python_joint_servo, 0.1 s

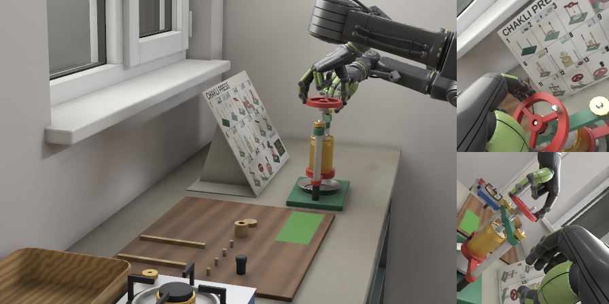R joints 53 31 -32 63 116 -84 -85, 552 -134 208, 11 59 -80, -15 80 58, 30, tips 15 25 124, 21 69 125, 4 70 125, -12 70 122, -28 72 109. L joints 104 18 -97 105 67 -100 113, 486 50 257, 2 1 -100, -87 -49 -2, 82, tips 15 0 124, 24 -97 125, 6 -97 125, -11 -43 56, -22 -42 51. Torso joints 407. Base. Camera -394 1657 588, 57 -78 -25, -80 -60 2
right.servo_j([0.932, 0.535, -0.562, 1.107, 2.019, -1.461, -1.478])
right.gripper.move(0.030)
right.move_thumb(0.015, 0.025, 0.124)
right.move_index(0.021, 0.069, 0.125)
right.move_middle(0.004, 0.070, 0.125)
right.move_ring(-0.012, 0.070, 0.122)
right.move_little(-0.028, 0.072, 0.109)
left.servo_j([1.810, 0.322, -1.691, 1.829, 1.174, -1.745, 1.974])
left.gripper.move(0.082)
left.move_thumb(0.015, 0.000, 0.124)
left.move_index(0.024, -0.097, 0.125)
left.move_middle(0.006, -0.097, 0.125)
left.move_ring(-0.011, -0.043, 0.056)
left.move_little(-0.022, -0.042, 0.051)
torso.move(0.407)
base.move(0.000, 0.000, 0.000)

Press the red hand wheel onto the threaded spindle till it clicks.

right.servo_j([0.936, 0.531, -0.564, 1.097, 2.018, -1.464, -1.481])
right.move_index(0.021, 0.070, 0.125)
left.servo_j([1.790, 0.320, -1.708, 1.827, 1.159, -1.734, 1.980])
left.gripper.move(0.067)
left.move_thumb(0.019, -0.055, 0.113)
left.move_index(0.021, -0.068, 0.125)
left.move_middle(0.006, -0.069, 0.121)
